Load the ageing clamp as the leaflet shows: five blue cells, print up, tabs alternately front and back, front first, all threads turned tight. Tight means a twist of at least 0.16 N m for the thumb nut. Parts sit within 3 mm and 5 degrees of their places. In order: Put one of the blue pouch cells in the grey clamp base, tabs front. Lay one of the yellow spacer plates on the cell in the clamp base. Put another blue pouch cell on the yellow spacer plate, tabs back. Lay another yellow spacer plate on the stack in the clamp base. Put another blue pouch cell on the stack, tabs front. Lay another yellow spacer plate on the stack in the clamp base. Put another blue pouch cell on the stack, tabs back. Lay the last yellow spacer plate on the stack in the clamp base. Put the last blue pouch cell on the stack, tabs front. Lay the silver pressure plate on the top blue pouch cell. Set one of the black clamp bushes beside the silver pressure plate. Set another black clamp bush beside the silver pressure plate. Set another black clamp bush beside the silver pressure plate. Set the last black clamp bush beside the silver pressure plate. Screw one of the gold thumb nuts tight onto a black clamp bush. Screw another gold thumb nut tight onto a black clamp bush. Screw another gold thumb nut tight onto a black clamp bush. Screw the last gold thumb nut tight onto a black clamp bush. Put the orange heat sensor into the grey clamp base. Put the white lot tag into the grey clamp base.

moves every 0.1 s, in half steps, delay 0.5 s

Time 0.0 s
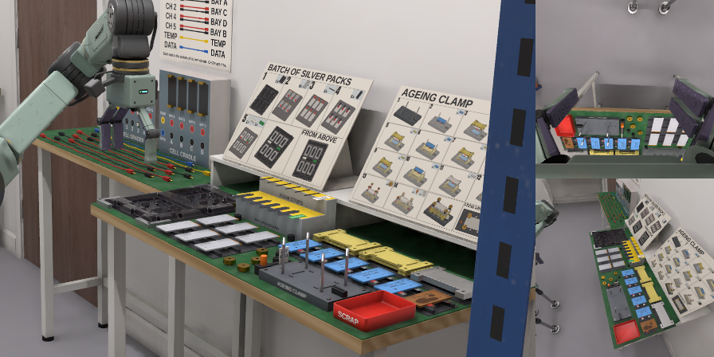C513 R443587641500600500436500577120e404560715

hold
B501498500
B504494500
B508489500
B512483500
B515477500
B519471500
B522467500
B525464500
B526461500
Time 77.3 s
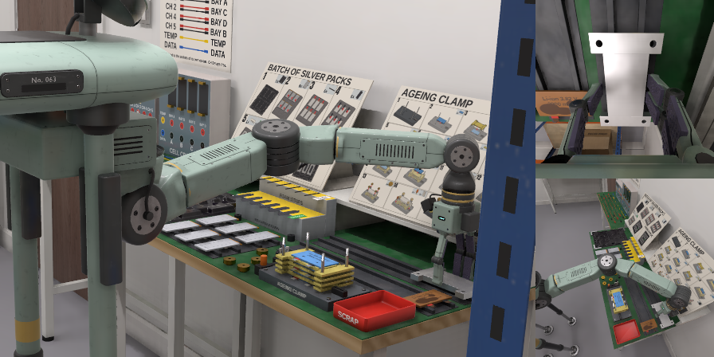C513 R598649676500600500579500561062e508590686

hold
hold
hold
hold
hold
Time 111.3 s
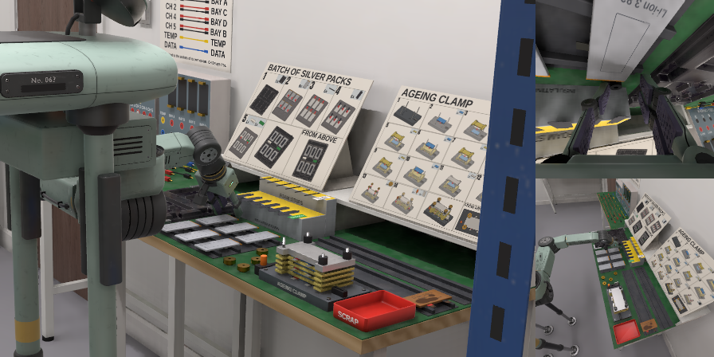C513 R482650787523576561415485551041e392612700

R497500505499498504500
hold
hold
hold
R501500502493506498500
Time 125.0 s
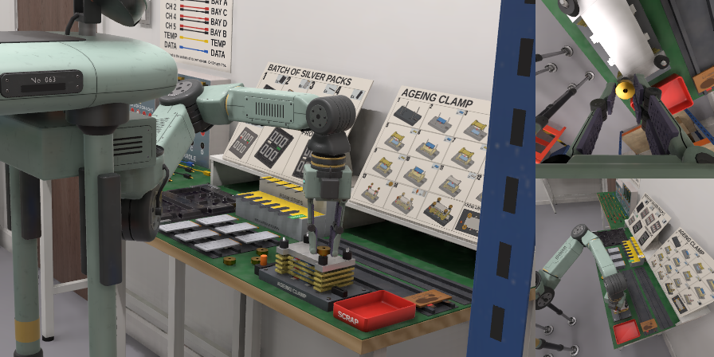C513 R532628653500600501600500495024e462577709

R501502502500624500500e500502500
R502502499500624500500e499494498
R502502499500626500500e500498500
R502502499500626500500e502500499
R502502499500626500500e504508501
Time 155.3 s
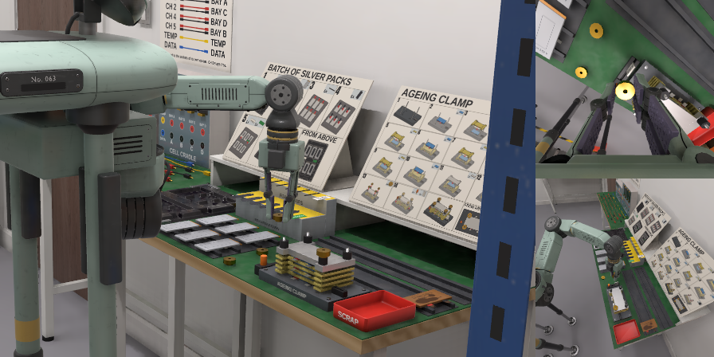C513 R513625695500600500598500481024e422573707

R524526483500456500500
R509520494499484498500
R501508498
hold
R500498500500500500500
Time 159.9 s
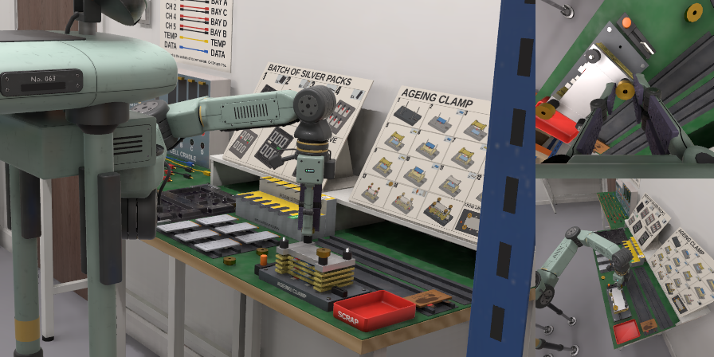C513 R526629685500600500513500599024e443587714

R501498502500376500500
R501498502499376498500
R501500502499376498500e492484494
R500500500500376500500e498496499
R500500500500378500500e501506502
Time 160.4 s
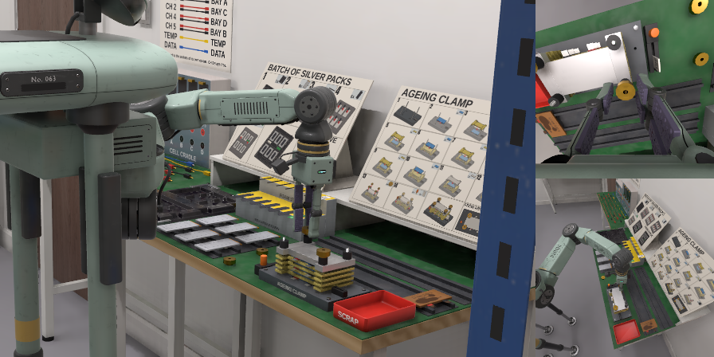C513 R527629685500600500449499586032e442582713

R501500502500374500500e501510504
R500500500500376500500e501504502
R500500500500378500500e500500500
R498500501500376500500e497494497
R499500502500376500500e496498499
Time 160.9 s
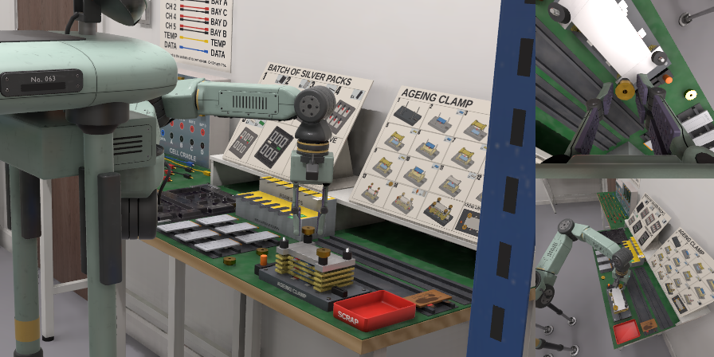C513 R527629686500600500400500493032e440574710

R500500500500376500500e499496498
R500500500500378500500e502504501
R498500501500376500500e499496498
R498500501500376500500e501504502
R499500498501376502500e500498500
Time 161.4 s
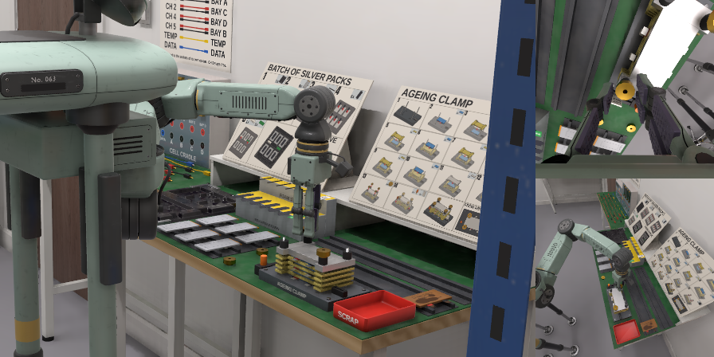C513 R526629686500600500472500404032e440575710

R499500498500376500500e502506501
R500500500500376500500e499496498
R500500500500378500500e500500500
R500500500500374500500e502504501
R499500498500390500486e503512503
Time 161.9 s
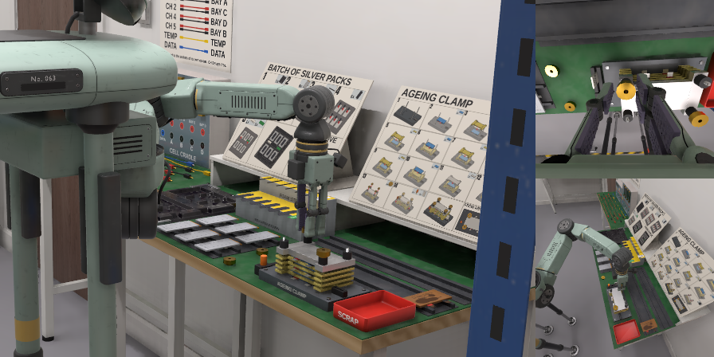C513 R526629686500600500565500424032e439575710

R500500500500476500500
R500500500500568500500
R500500500500618500500
R501500502500626500500
R501500502500628500500e506520507
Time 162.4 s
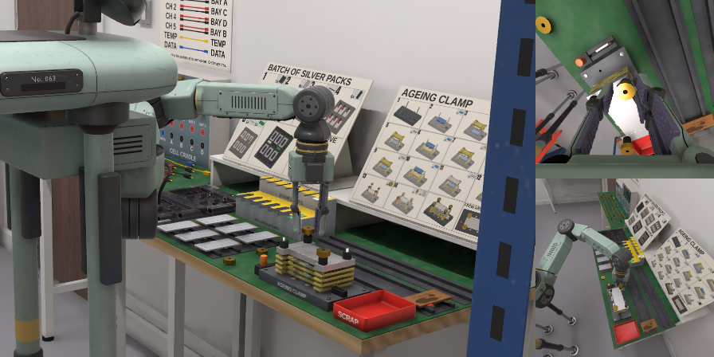C513 R526629685500600500595500532032e440576711

R501500502500626500492
R501502502500626500500e500498500
R501502502500628500500
R500502500500624500500e498494499
R500502500500628500500e500500500
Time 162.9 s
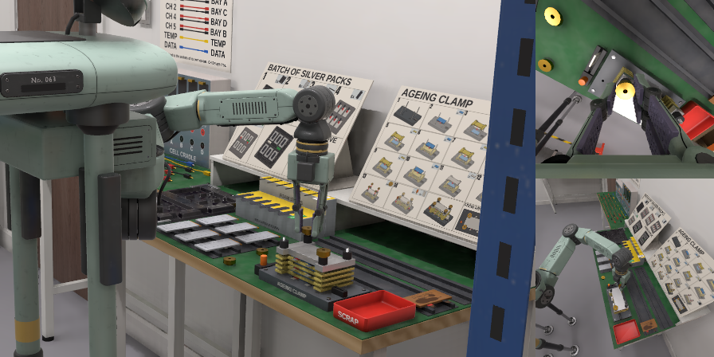C513 R526629686500600500591500458024e441583713

R502502499500626500500e498492499
R502502499500628500500e498500501
R500502500500628500500e500502500
R500502500500626500500e502506501
R500502500500626500500e500500500
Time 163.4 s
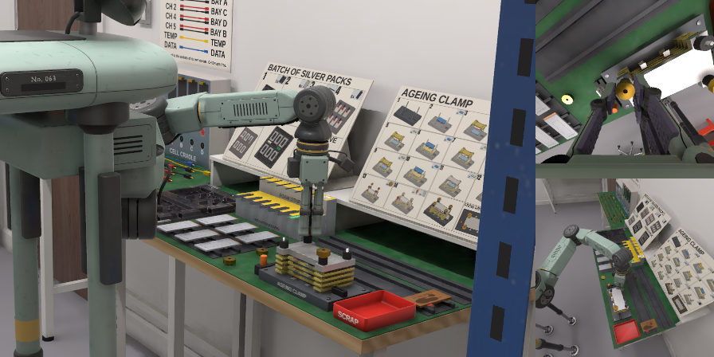C513 R526629686500600500492500400024e442584713

R500502500500626500500e499494498
R500502500500628500500
R500502500500626500500e500500500
R499502498500626500500e500500500
R499502498500626500500e497488497
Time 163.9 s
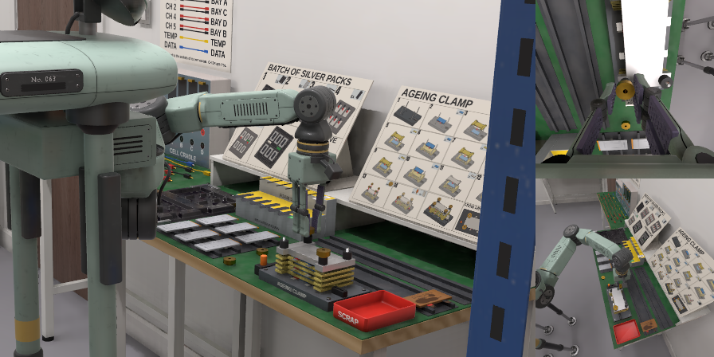C513 R527629686500600500411500455024e442584713

R500502500500628500500
R498502501500626500500e499496498
R498502501500628500500e500502500
R498502501500620500500
R500502500500576500500
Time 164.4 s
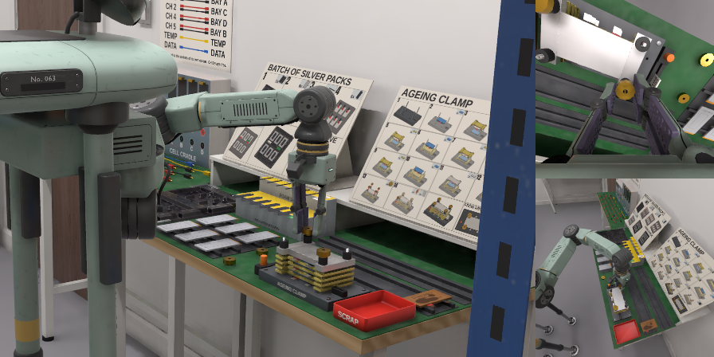C513 R527629685500600500421500561024e442584713

R500502500500530500500
hold
hold
R500502500500450500510
R500502500500400500508
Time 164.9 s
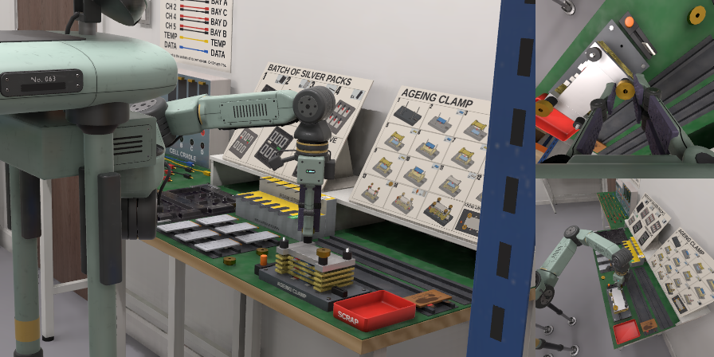C513 R526629685500600500519500598024e443587714

R500500500501374502500
R500498500500374500500e489450484
R502498501500372500500
R501500502499374498500e491472490
R501500502500372500500e496484495
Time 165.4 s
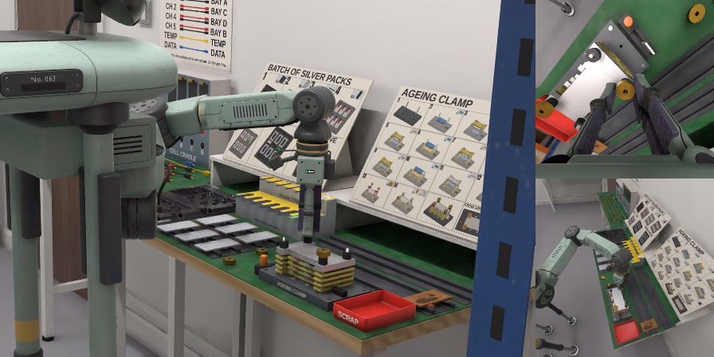C513 R526629685500600500499500600027e443586714

R500500500500374500500e498500501
R502500499500374500500e499496498
R500500500499374498500e499508502
R501500502500374500500e498496499
R501500502500372500500e499504502
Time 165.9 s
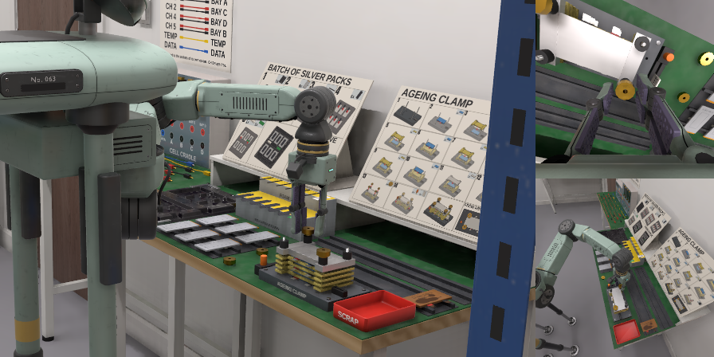C513 R527629685500600500409500542032e440575711

R500500500500374500500e499496498
R498500501500374500500e499506502
R498500501500376500500e497492497
R500500500500374500500e500502500
R498500501500374500500e499494496
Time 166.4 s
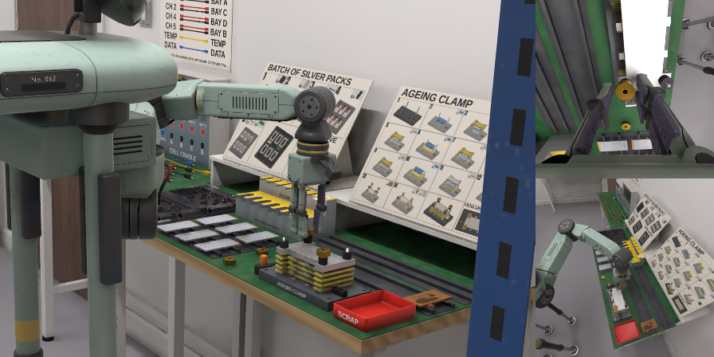C513 R527629686500600500423500437032e440575710

R498500501500374500500e500502500
R498500501500372500500e502504501
R499500498500374500500e502502501
R499500498500374500500e502506501
R499500498501372502500e502498499
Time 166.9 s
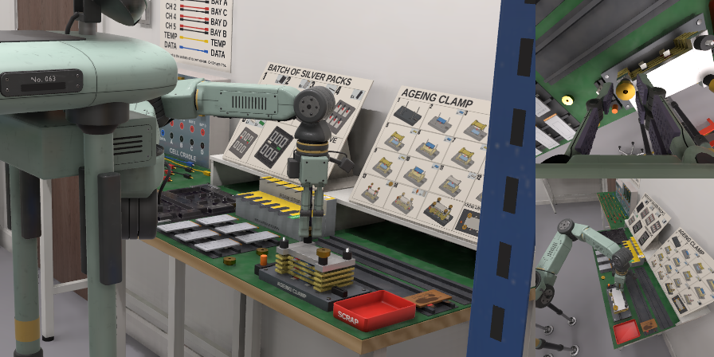C513 R526629686500600500523500403032e440575710

R499500498500372500500e504504501
R502500499500392500486e500498500
R500500500500474500500
R501500502500564500500
R500500500500616500500
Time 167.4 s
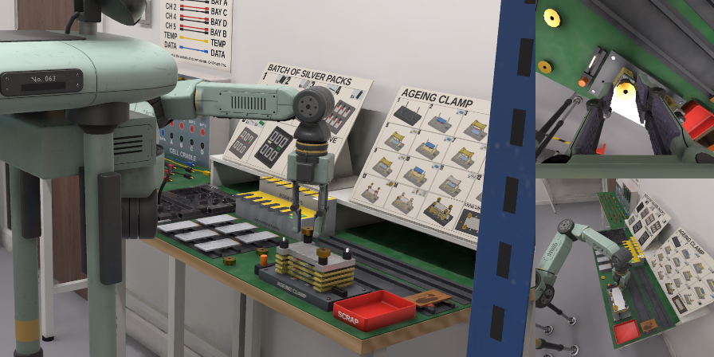C513 R526629685500600500600500491032e440575710

R499502498500628500500e515554517
R498502499500628500500e509536510
R498502501498630501492e503514503
R498502501501630502500e500500500
R498502501500628500500e502500499
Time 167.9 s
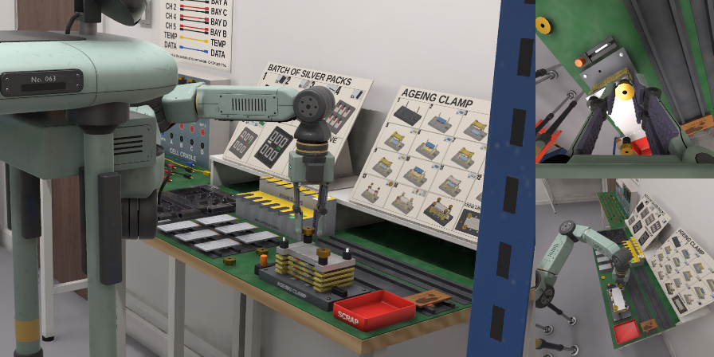C513 R526629686500600500600500503025e440577711

R498502501500628500500e502500499
R498502501501630502500e500498500
R498502501501628502500e502506501
R499502502500628500500e499496498
R499502502500630500500e500500500
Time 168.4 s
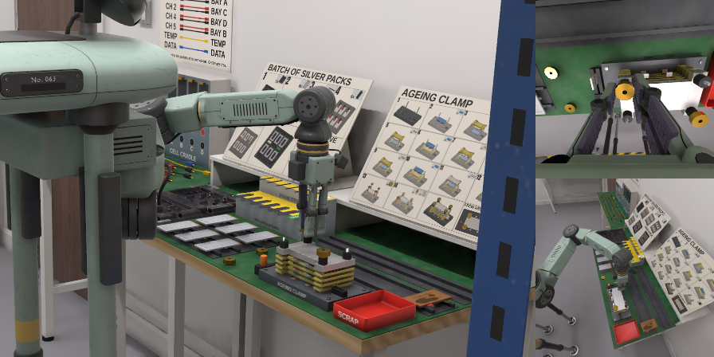C513 R527629686500600500546500411024e442584713

R501502502500628500500e499492498
R501502502500626500500
R501502502502628499500e499494498
R501502502502628499500
R501502502502628499500e495488497
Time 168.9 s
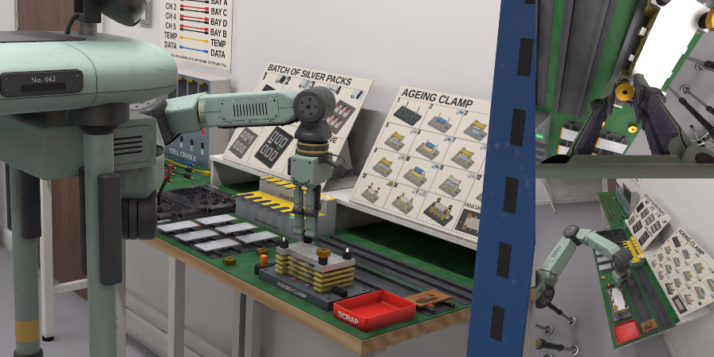C513 R527629685500600500430500428024e442584713

R501502502500626500500e500500500
R501502502500628500500e498494499
R502502501500626500500e498500501
R502502499500630500500
R502502499499628498500
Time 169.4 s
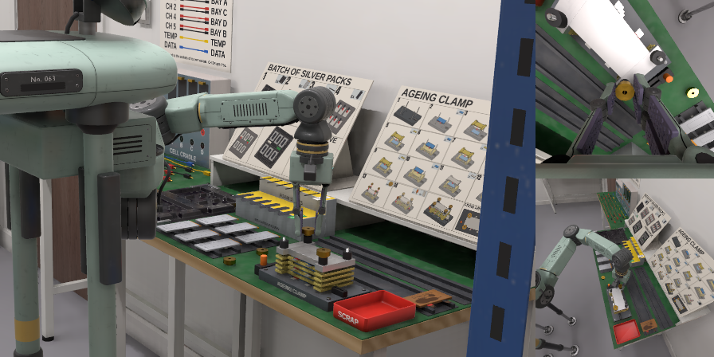C513 R526629685500600500402500520024e442585713

R502502499499622498500
R502502499500580500500
hold
hold
hold
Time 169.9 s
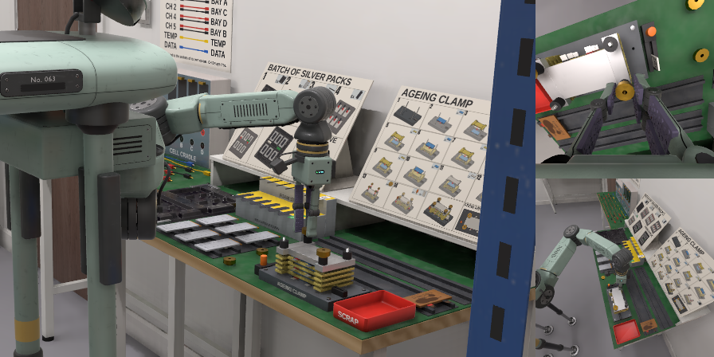C513 R526629685499600500475500597024e442585714

R500500500
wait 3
R502500499500452500510
R503502497500402500509
R502502499500374500500
R500500500499376498500
R501498502499372498500
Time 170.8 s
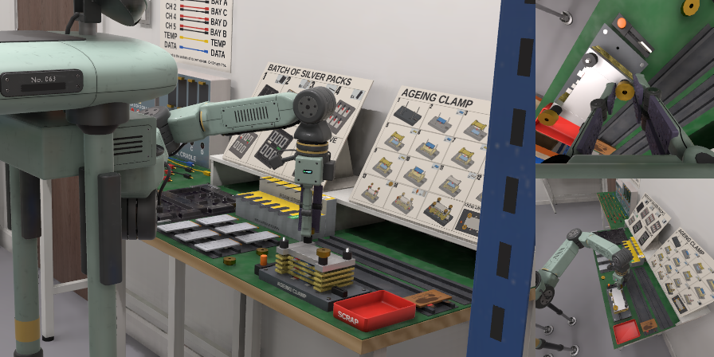C513 R526629685500600500521500598024e444591715

R500498500500374500500
R501500502500374500500e489448482
R501500502500374500500e493470489
R500500500500374500500e496484495
R500500500500374500500e500500500
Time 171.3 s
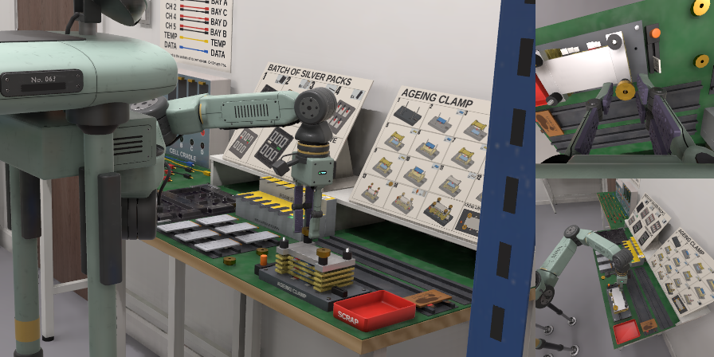C513 R527630685500600500447500585033e442584713

R501500502500376500500e497492497
R500500500500374500500e499508502
R498500501500374500500e498498499
R498500501500376500500e499506502
R498500501502376499500e498496499
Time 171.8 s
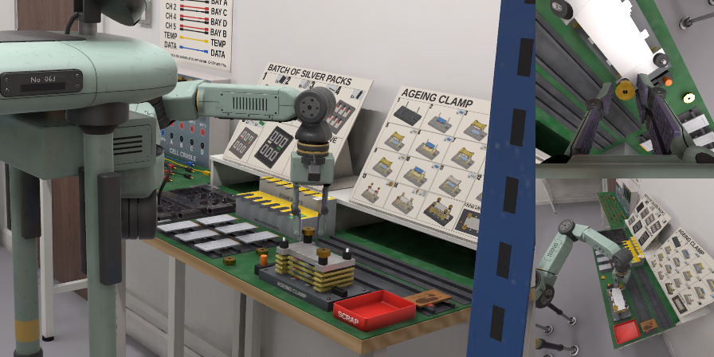C513 R527629685500600500401500488033e440575710

R500500500500372500500e501506502
R500500500500372500500e499494498
R500500500500374500500e501504502
R498500501500374500500e500502500
R499500498500372500500e500502500
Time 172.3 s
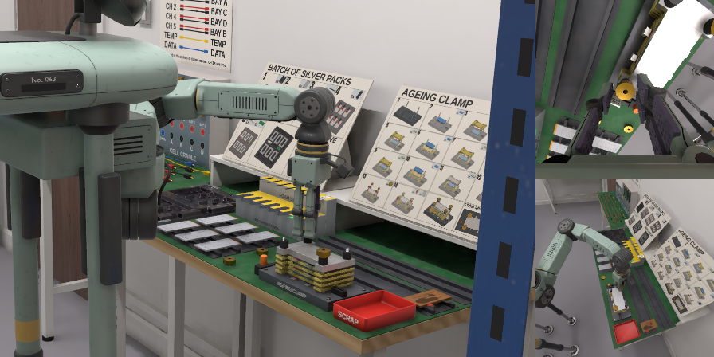C513 R526629686500600500466500406033e440575710

R499500498500374500500e499496498
R499500498500374500500e500498500
R500500500500376500500e502504501
R500500500500392500485e502504501
R500500500500474500500
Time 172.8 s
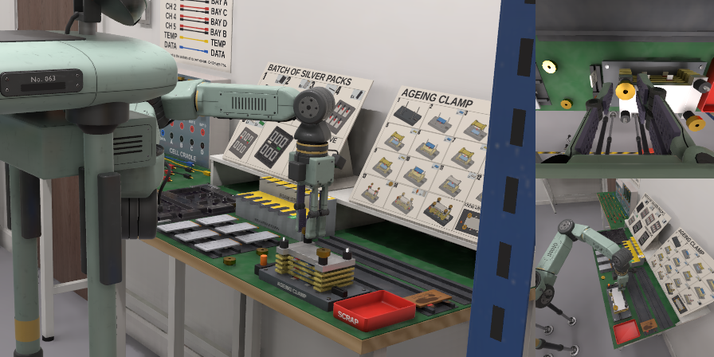C513 R526630686500600500570500429033e440575710

R500500500500564500500
R500500500500616500500e512548515
R500502500500626500500
R500502500500630500500e510528508
R500502500500626500492e505510503
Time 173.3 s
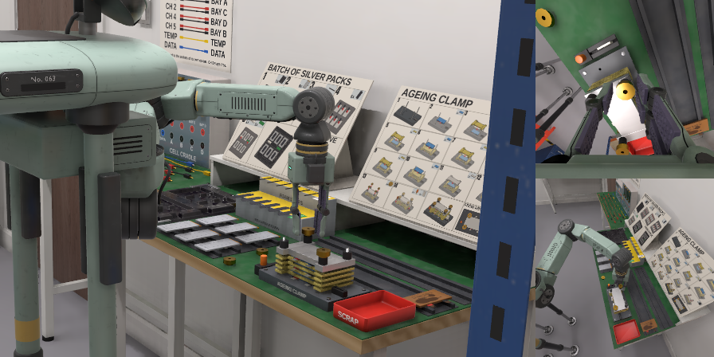C513 R526630685500600500596500529033e440575710

R500502500500626500500e502500499
R500502500500628500500e502500499
R500502500500628500500e502500499
R500502500500628500500e502498499
R500502500500626500500e504506501
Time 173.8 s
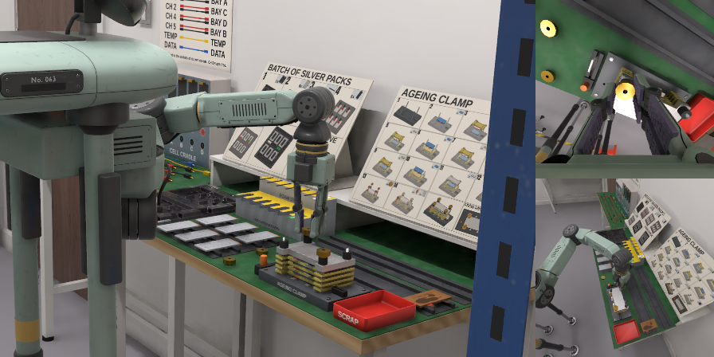C513 R526629686500600500584500446024e442584713

R502502499500626500500e502498499
R502502499500626500500e504504501
R500502500500626500500e499494498
R500502500500628500500
R500502500500626500500e499494498
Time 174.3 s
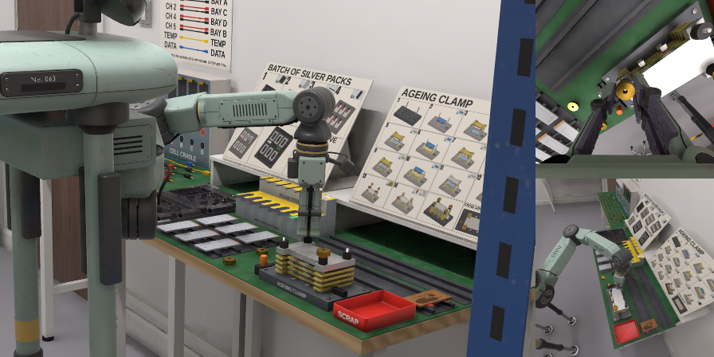C513 R527629686500600500488500401024e442584713

R500502500500624500500
R499502498500628500500e495488497
R499502498500628500500
R499502498500626500500e498500501
R500502500500624500500e500500500
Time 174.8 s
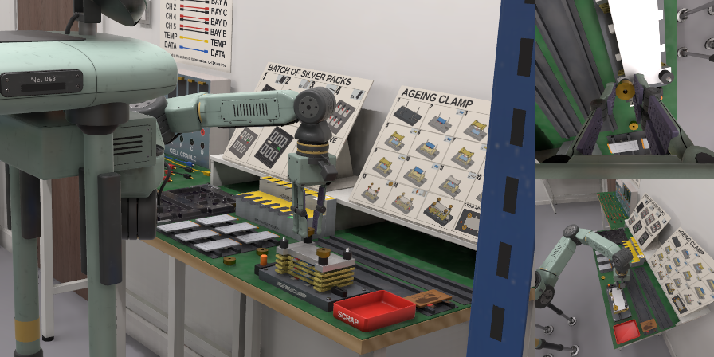C513 R527629685500600500405500468024e442585713

R500502500500626500500
R500502500500626500500
R500502500498618501500
R500502500500578500500
R500502500500532500500
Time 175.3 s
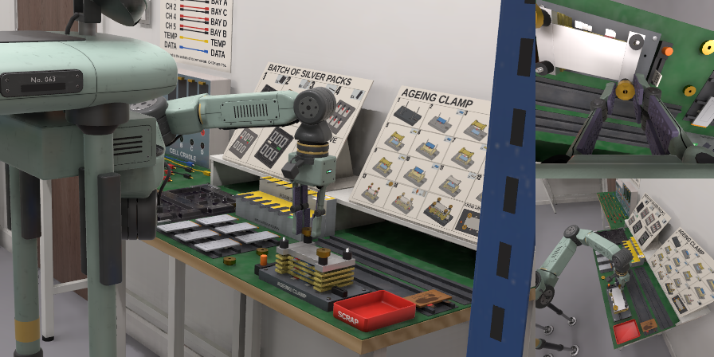C513 R527629685500600500430500572024e442585713

hold
hold
R500502500500450500510
R500502500500400500509e488464493
R500500500500372500500
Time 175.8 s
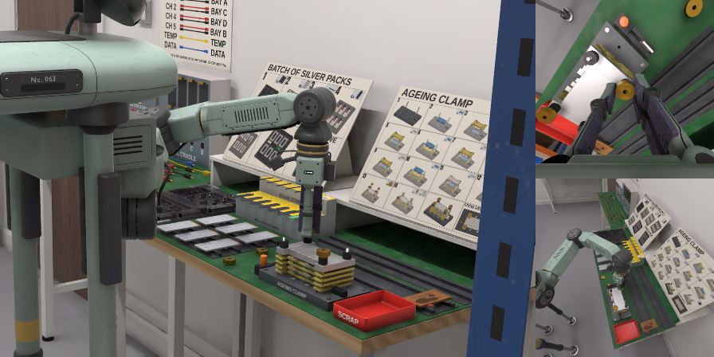C513 R526630685500600500523500597024e444591715

R500498500500374500500
R502500501500372500500
R502500501500374500500
R501500502500374500500
R498498501500374500500e492476492
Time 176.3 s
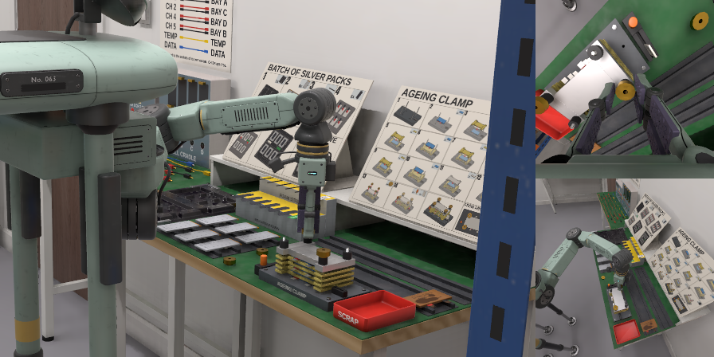C513 R526630685500600500491500600031e443588714

R500498500499372498500e494480491
R500500500499374498500e498500499
R501500502500374500500e500502500
R501500502500374500500e501510504
R501500502500374500500e499494498
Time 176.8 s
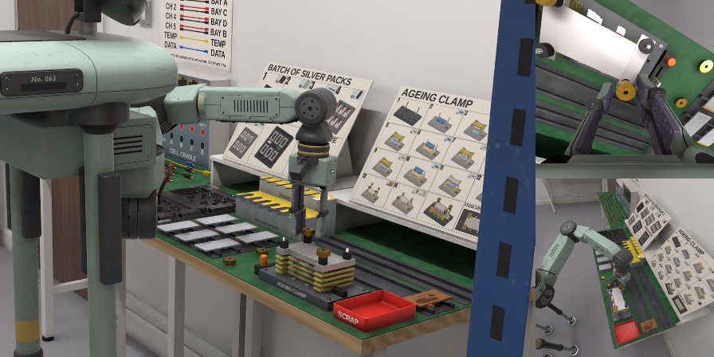C513 R527630685499600500403499523033e440576711

R498500501500372500500e500500500
R498500501501374502500e499492496
R498502499500374500500e500502500
R500500500500374500500e501506502
R498500501500372500500e501504502
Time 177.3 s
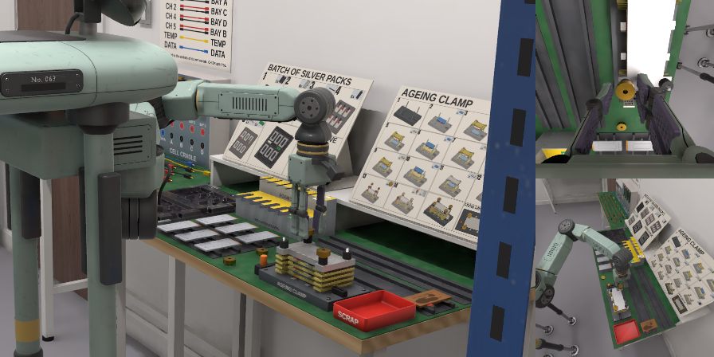C513 R527630686500600500428500431033e440575710

R500500500500374500500e499498498
R499500498500372500500e499496498
R499500498500376500500e502506501
R500500500501376502500e502496499
R500500500501372502500e502502501
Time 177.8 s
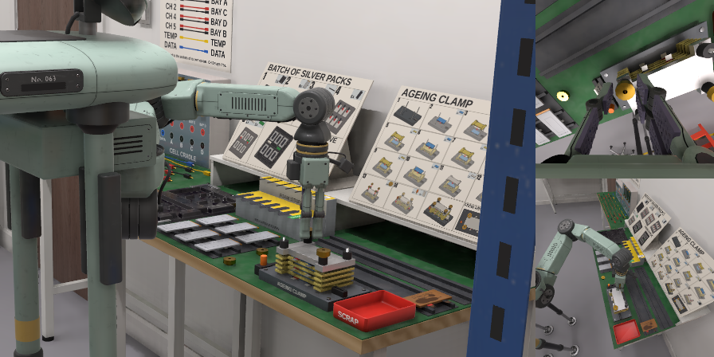C513 R526630686500600500532500405033e440575710

R499498498500390500467e500500500
R499500498500474500500
R500500500500564500500
R501502502500616500500
R498502499500626500500
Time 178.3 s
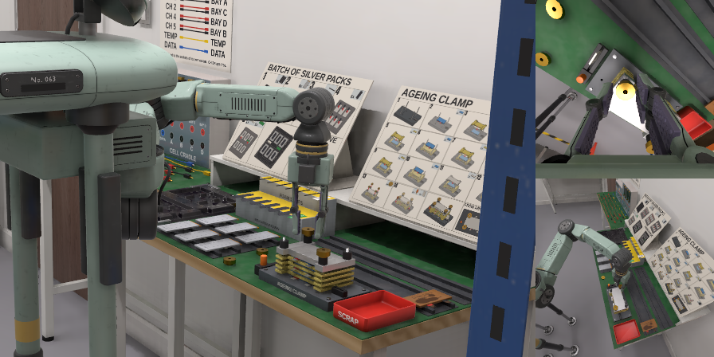C513 R526630686500600500599500488033e440575710

R498502501500630500500e509536510
R498502501498628501500e507518504
R498502501498630501500e503514503
R498502501500626500500e502500499
R498502501500626500500e502500499
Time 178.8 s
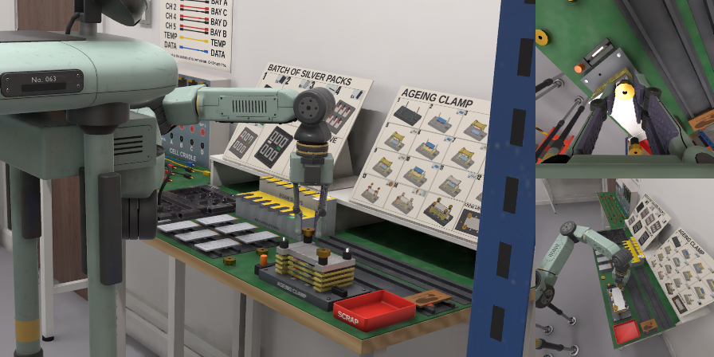C513 R526630686500600500600500490024e441580712

R498502501500628500500e499494498
R498502501500630500500
R500502500500626500500e498494499
R501502502500626500500
R501502502500626500500e495488497
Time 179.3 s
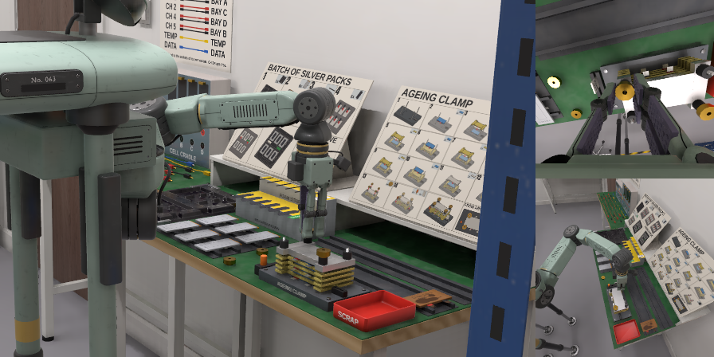C513 R527630686500600500534500406024e442585713

R501502502500628500500
R501502502500626500500e500498500
R501502502500628500500e500500500
R500502500500626500500e500500500
R500502500500628500500e500502500
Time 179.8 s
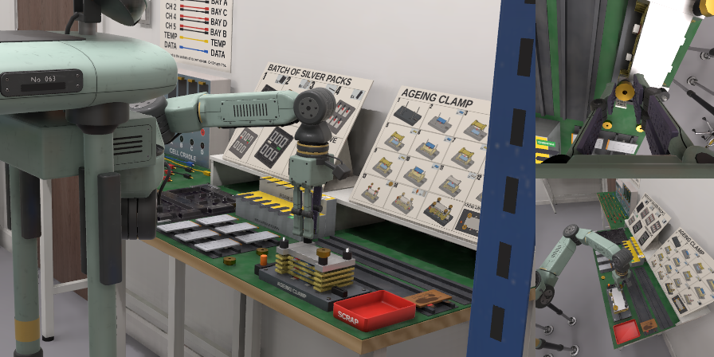C513 R527630685500600500430500429024e442585713

R502502499500626500500e501504502
R502502499500628500500e498498501
R502502499499628498500e501508502
R502500501499632498500
R498500501500622500500
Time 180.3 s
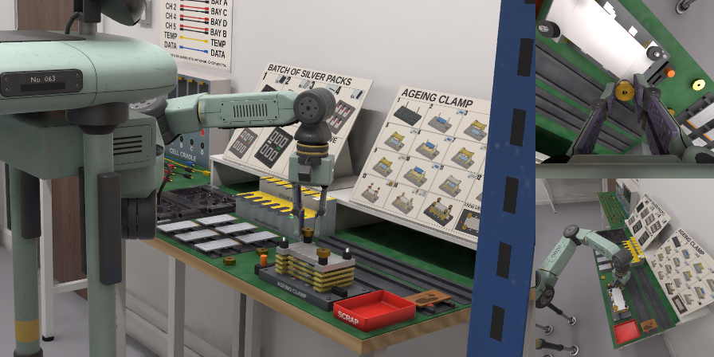C513 R526630685500600500410500543024e442585713

R500500500500578500500
R501500498500532500500
R501500498
hold
R499500498500492500510
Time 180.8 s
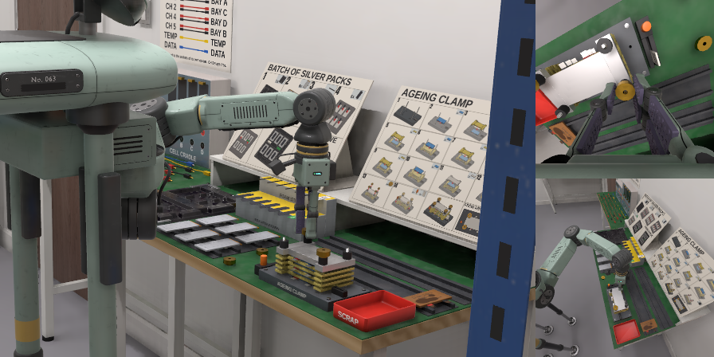C513 R526630685500600500500500600024e443589714

R500500500500452500509
R500500500500410500500
R500500500500388500500
R500500500500384500500
R500500500500382500500e486454487
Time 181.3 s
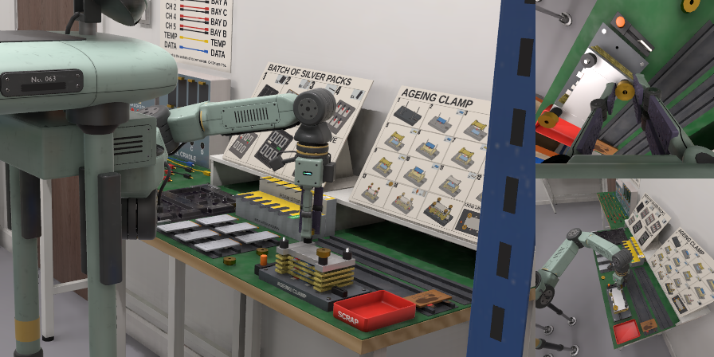C513 R526630685500600500523500597024e444590715

R501498502500382500500
R501498502500380500500
R501500502499382498500e492478492
R500500500499384498500e495492497
R500500500500398500467e498500501
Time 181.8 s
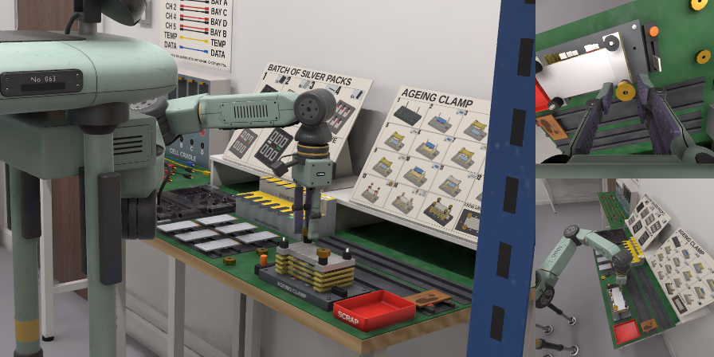C513 R527630685499600500453499588033e442584713

R500500500500476500500
R500500500500560500500
R500500500500610500500
R500500500500618500500
R500500500500618500500
